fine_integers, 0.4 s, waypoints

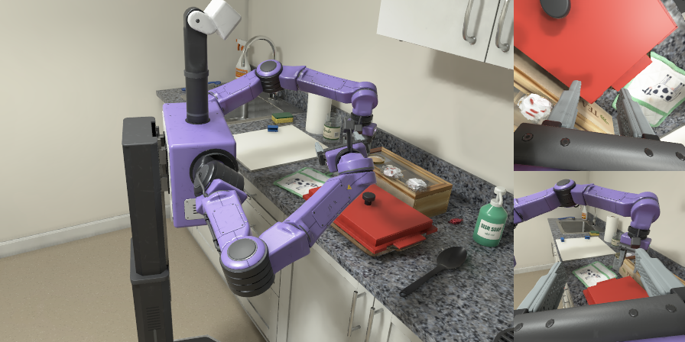R 398 -173 342, 18 98 -7, 95 -15 29, 94. L 572 54 182, 0 0 -100, -76 65 0, 50. Base. Camera -81 -1233 823, 21 87 -45, 97 -23 3
39815,-17303,34165,-12621,-14063,-15034,9400,57185,5383,18161,-13117,28544,20,5015,0,0,0

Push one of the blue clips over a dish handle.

39786,-17302,34176,-12620,-14065,-15046,9400,57097,5375,18165,-13210,28492,39,5015,0,0,2102
